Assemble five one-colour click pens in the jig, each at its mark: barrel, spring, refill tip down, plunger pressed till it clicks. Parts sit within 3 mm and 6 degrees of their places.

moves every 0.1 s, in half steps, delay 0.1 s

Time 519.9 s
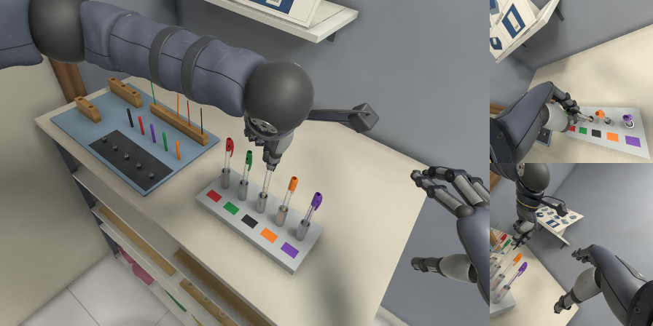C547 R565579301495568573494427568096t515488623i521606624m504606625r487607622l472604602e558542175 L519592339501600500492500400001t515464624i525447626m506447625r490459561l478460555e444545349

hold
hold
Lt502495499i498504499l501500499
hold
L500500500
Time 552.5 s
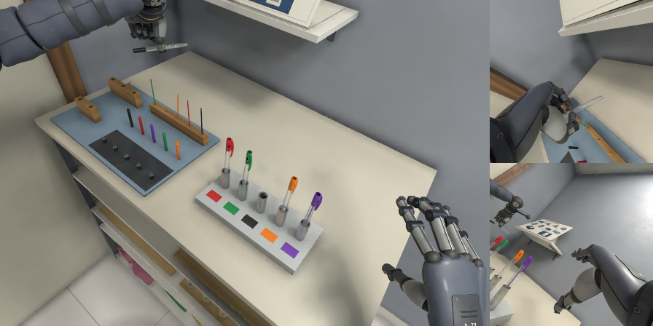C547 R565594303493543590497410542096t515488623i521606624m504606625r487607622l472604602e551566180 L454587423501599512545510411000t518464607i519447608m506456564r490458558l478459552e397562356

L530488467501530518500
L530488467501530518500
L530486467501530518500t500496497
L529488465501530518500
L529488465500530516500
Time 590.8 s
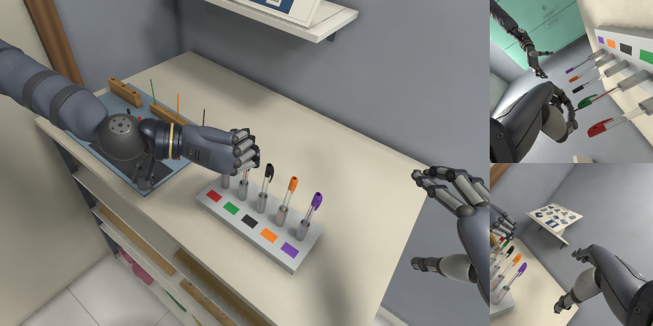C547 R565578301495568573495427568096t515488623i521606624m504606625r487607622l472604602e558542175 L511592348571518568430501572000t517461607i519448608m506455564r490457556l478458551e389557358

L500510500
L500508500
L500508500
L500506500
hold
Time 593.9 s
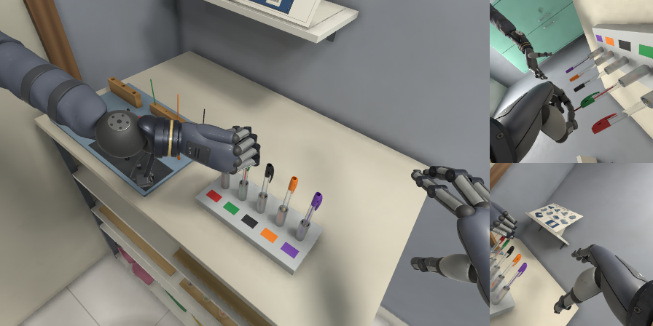C547 R565578301495568573495427568096t515488623i521606624m504606625r487607622l472604602e558542175 L511590348570516569430496572000t517461606i519448608m506456567r490459559l478460554e390554360

hold
L500502500502500500500
hold
hold
hold
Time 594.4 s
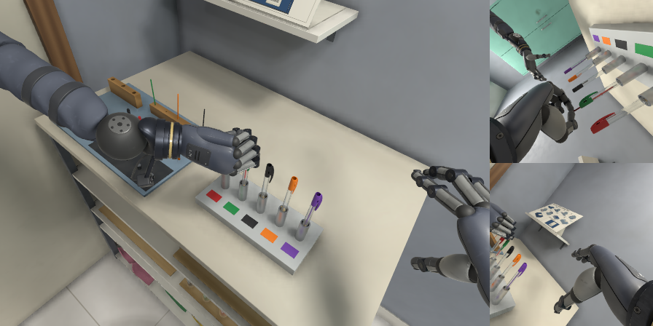C547 R565578301495568573495427568096t515488623i521606624m504606625r487607622l472604602e558542175 L511591348570514570431493572000t517461606i519448608m506456567r490459559l478460554e391554359

L498504498498500498500
L498510498495500497500
L498512500
L498510500
L500506500
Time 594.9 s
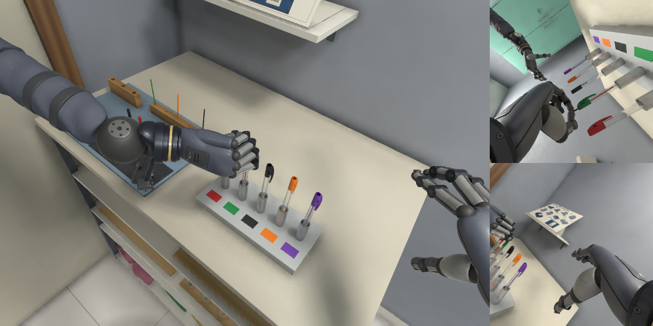C547 R565578301495568573495427568096t515488623i521606624m504606625r487607622l472604602e558542175 L511592348571514569430496572000t517461606i519448608m506456567r490459559l478460554e390556359

L500506500
L500506498
L500506498
L500504500
hold
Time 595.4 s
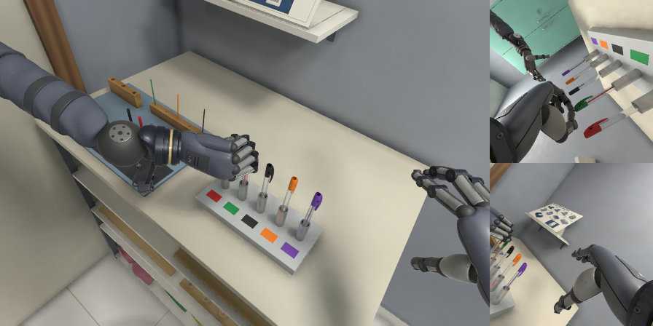C547 R565578301495568573495427568096t515488623i521606624m504606625r487607622l472604602e558542175 L511594348571514569430496572000t517461606i519448608m506456567r490459559l478460554e390558358

L500500500502500502500
hold
L500500500505500503500
hold
L500500500502500502500
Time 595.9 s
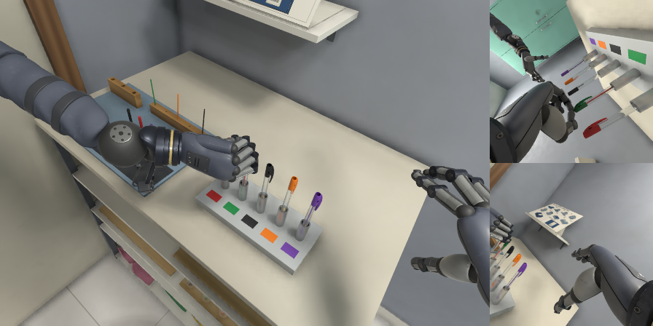C547 R565578301495568573495427568096t515488623i521606624m504606625r487607622l472604602e558542175 L511594348570514570431493572000t517461606i519448608m506456567r490459559l478460554e391557358

hold
hold
L498494500
L498488498498500500500
L500486498
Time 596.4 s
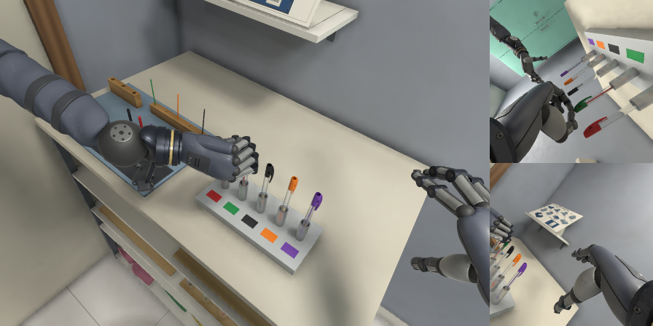C547 R565578301495568573495427568096t515488623i521606624m504606625r487607622l472604602e558542175 L511594348570514570431492572000t517461606i519448608m506456567r490459559l478460554e391556359

L500488498
L502494498500500498500
L501500496499500496500
L501506496
L499508496
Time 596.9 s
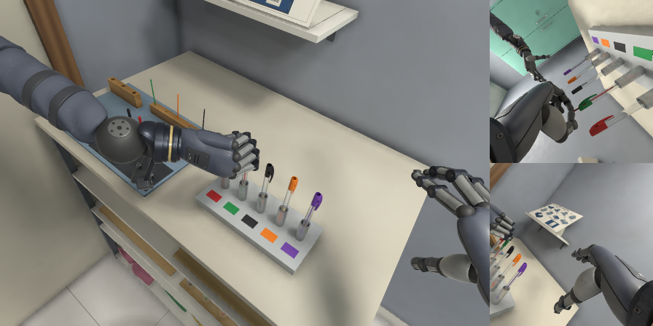C547 R565578301495568573495427568096t515488623i521606624m504606625r487607622l472604602e558542175 L511592347571513570431494572000t517461606i519448608m506456567r490459559l478460554e390556359

L500506498502500500500
L500506500
L500506500
L500506500
hold
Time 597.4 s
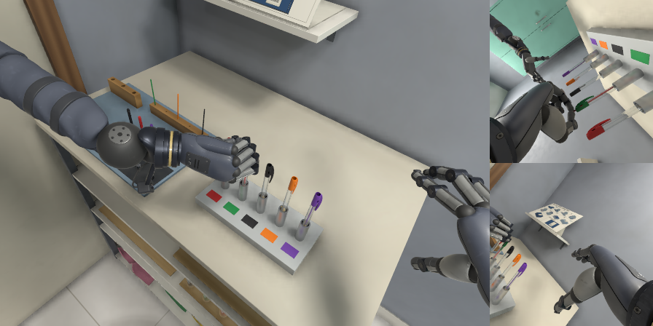C547 R565578301495568573495427568096t515488623i521606624m504606625r487607622l472604602e558542175 L511594347571513570431494572000t517461606i519448608m506456567r490459559l478460554e391558358

hold
hold
L500500498502500502500
L500500498504500501500
L500500498506500501500
L500502498506500501500
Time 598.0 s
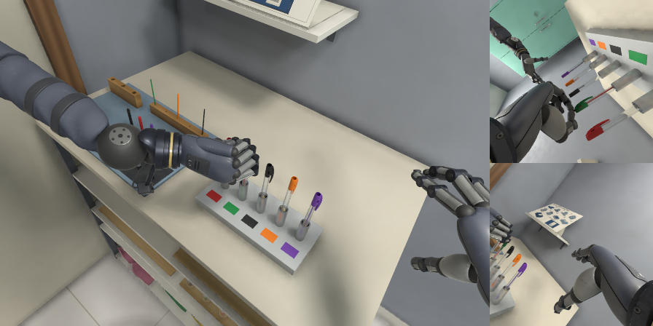C547 R565578301495568573495427568096t515488623i521606624m504606625r487607622l472604602e558542175 L511594347570512570430492571000t517461606i519448608m506456567r490459559l478460554e391558358

hold
hold
hold
L500500498502500502500
hold
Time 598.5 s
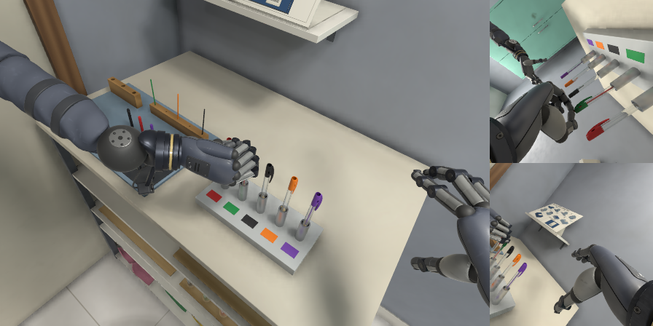C547 R565578301495568573495427568096t515488623i521606624m504606625r487607622l472604602e558542175 L511594347570510570431490571000t517461606i519448608m506456567r490459559l478460554e392557358

L500500498504500501500
hold
hold
hold
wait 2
L500496502498500500500
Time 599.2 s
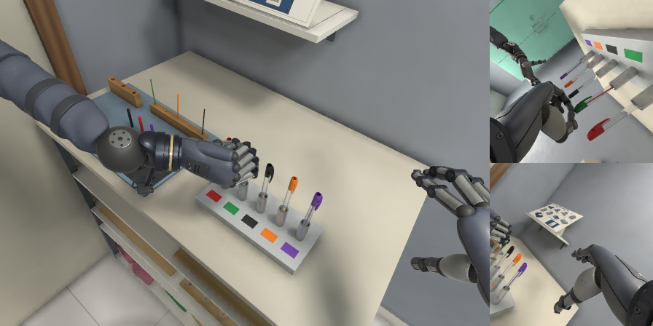C547 R565578301495568573495427568096t515488623i521606624m504606625r487607622l472604602e558542175 L511594346570510570431487571000t517461606i519448608m506456567r490459559l478460554e392557358

L499492504496500499500
L499488504494500499500
L498486502494500499500e497488505
L498480502496500499500e497484507
L498480502495500497500e495486505
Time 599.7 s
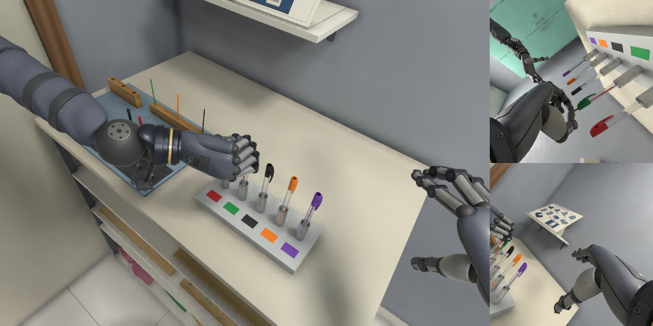C547 R565578301495568573495427568096t515488623i521606624m504606625r487607622l472604602e558542175 L511592347570512570431491571000t517461606i519448608m506456567r490459559l478460554e391556359

L498486502m500500501r500500501l501500501e496492503
L500494500e498500500
hold
hold
L500488500
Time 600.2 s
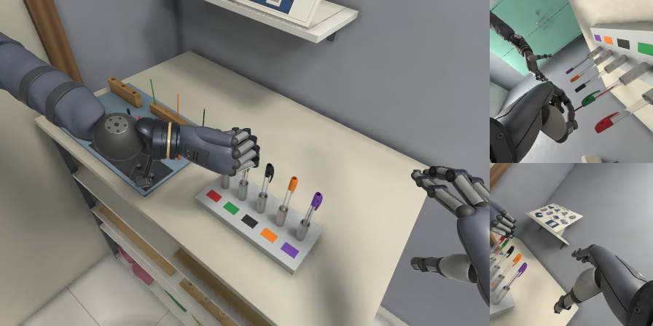C547 R565578301495568573495427568096t515488623i521606624m504606625r487607622l472604602e558542175 L511589347571512570431493572000t517461606i519448608m506456568r490458561l479460555e390554360

L502470500m500500501
L502446500r500500501
L502426498
L504410499e507430519
L509406495e515424518
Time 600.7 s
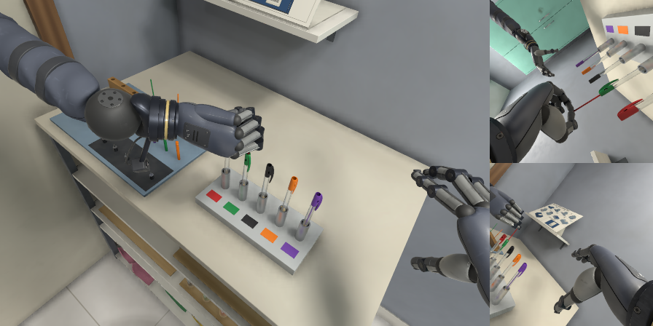C547 R565578301495568573495427568096t515488623i521606624m504606625r487607622l472604602e558542175 L512576347571512570431493572000t517461606i519448608m506456568r490458561l479460555e391547362

L529436480497500496500e538458511
L549474464497500494500e559504501
L546500467499500494500e556524496
L529510480499500496500e534522495
Le514514496
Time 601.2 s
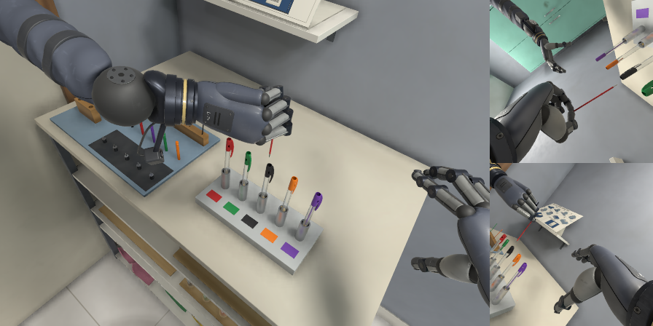C547 R565579301495568573495427568096t515488623i521606624m504606625r487607622l472604602e558542175 L520566341571511570430496572000t517461606i519448608m506456568r490458561l479460555e401540364

L500502498
hold
hold
L498510498
L496520499
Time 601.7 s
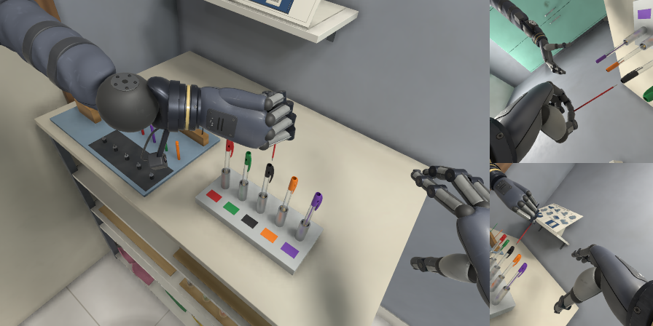C547 R565578301495568573495427568096t515488623i521606624m504606625r487607622l472604602e558542175 L521567340571510569430497572000t517461606i519448608m506456568r490458561l479460555e403542363

L496532499
L498542500
L500558500e501536490
L500566500
L502568500
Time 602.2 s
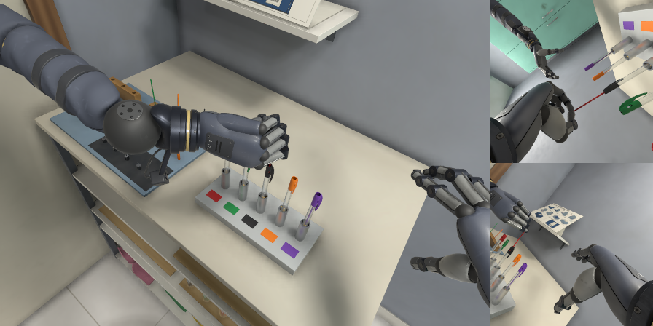C547 R565578301495568573495427568096t515488623i521606624m504606625r487607622l472604602e558542175 L520578340571510570430497572000t517461606i519448608m506456568r490458561l479460555e402549362

L502562500
L500548500
L498532500
L498516500
hold
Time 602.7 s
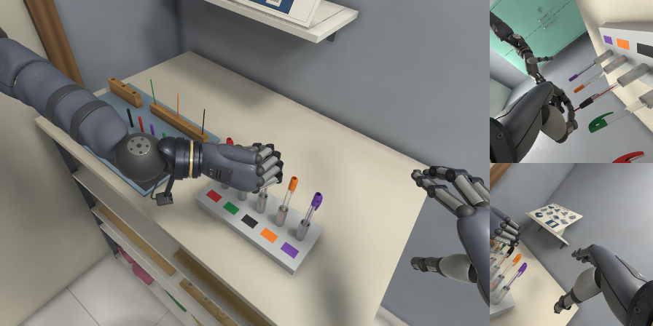C547 R565578301495568573495427568096t515488623i521606624m504606625r487607622l472604602e558542175 L521591340571510570430497572000t517461606i519448608m506456568r490458561l479460555e401560357

hold
L500502500500500502500
L500506500
L500508500
L500510500
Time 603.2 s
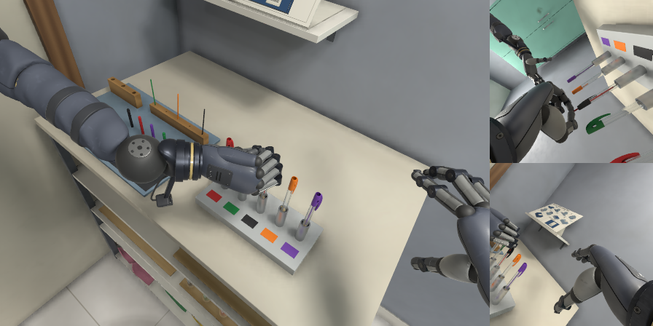C547 R565578301495568573495427568096t515488623i521606624m504606625r487607622l472604602e558542175 L521592340571511570430496572000t517461606i519448608m506456568r490458561l479460555e401560357

L500508500
L500506500
L500504500
L500502500500500502500
hold
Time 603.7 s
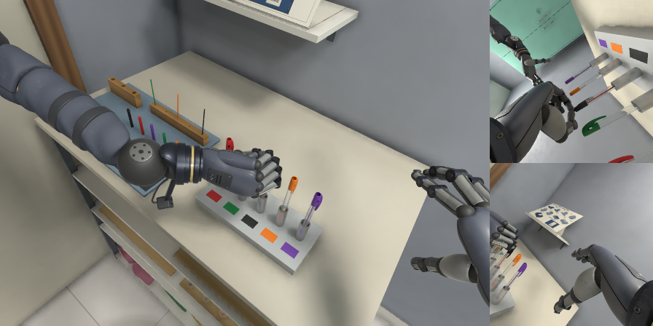C547 R565578301495568573495427568096t515488623i521606624m504606625r487607622l472604602e558542175 L521594340571511570430496572000t517461606i519448608m506456568r490458561l479460555e401561357

L500500498498500502500
L500500498499500504500
L500498500e507484507
L500498502498500502500e505486507
L500500500498500502500
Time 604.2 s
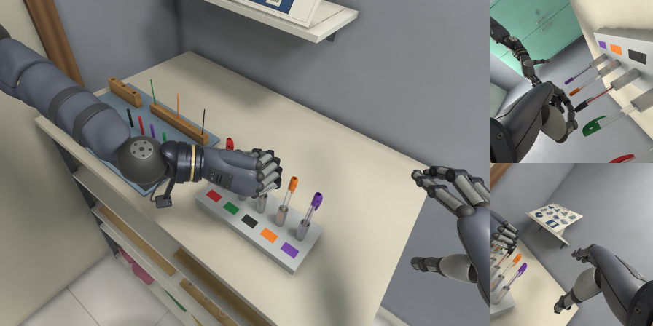C547 R565578301495568573495427568096t515488623i521606624m504606625r487607622l472604602e558542175 L521594340571513569431494572000t517461606i519448608m506456568r490458561l479460555e402559358

hold
L500498500
hold
hold
L500498500
L500496500
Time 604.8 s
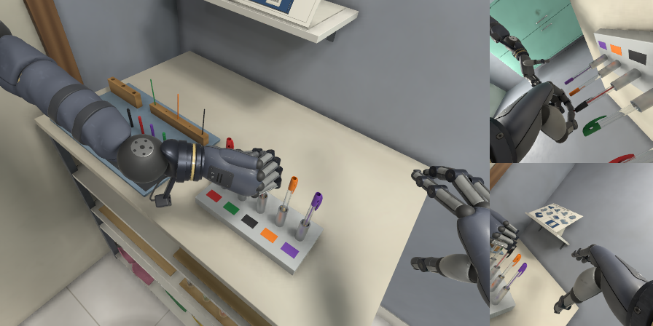C547 R565578301495568573495427568096t515488623i521606624m504606625r487607622l472604602e558542175 L521594340571514569431494572000t517461606i519448608m506456568r490458561l479460555e403558358

L500492500
L498492500
L498490500
L500488500
L500486500
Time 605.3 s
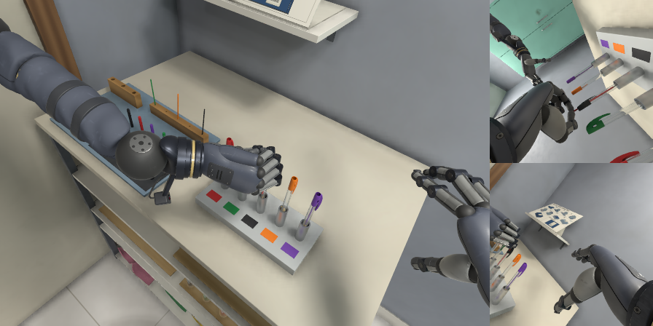C547 R565578301495568573495427568096t515488623i521606624m504606625r487607622l472604602e558542175 L521592340571514569431494572000t517461606i519448608m506456568r490458561l479460555e403556359

L500486500
L500490500500500498500
hold
hold
hold
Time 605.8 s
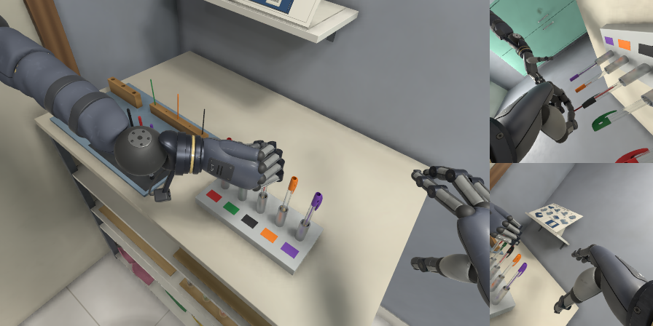C547 R565578301495568573495427568096t515488623i521606624m504606625r487607622l472604602e558542175 L521590340571514569431495572000t517461606i519448608m506456568r490458561l479460555e403555359

L498508500502500498500
L496514501
L498512500502500498500
hold
L500500500
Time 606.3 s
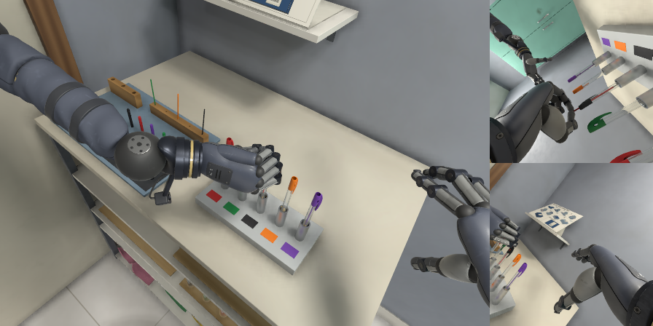C547 R565578301495568573495427568096t515488623i521606624m504606625r487607622l472604602e558542175 L520592340571512569431495572000t517461606i519448608m506456568r490458561l479460555e402558358

hold
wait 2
L500504500
L500508500
L500508500
L500508500
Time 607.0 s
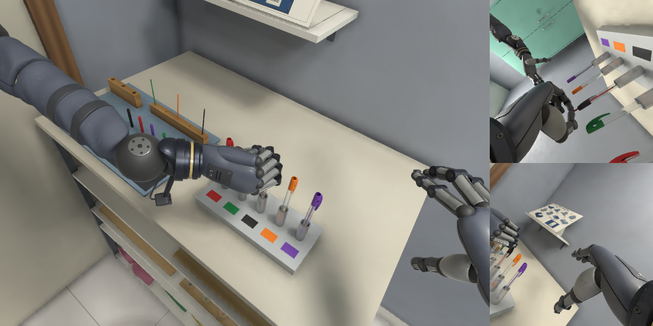C547 R565578301495568573495427568096t515488623i521606624m504606625r487607622l472604602e558542175 L520592340571512570430495572000t517461606i519448608m506456568r490458561l479460555e402559358

L500508500
L500508500
hold
hold
L500500500498500500500
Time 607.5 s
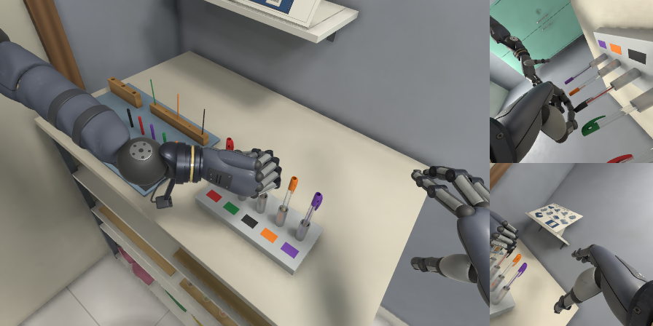C547 R565578301495568573495427568096t515488623i521606624m504606625r487607622l472604602e558542175 L520594340571512569431495572000t517461606i519448608m506456568r490458561l479460555e402560357

hold
L500500500498500500500
L500498500498500502500
L500498500498500502500
hold
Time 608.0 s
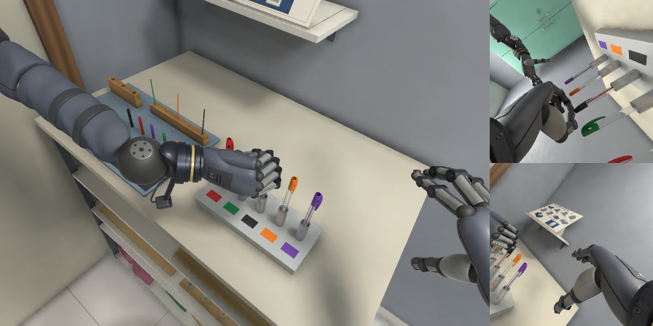C547 R565578301495568573495427568096t515488623i521606624m504606625r487607622l472604602e558542175 L521594340571514569431496572000t517461606i519448608m506456568r490458561l479460555e402560358

L500502498498500500500
hold
L500500500
hold
hold
L498498500
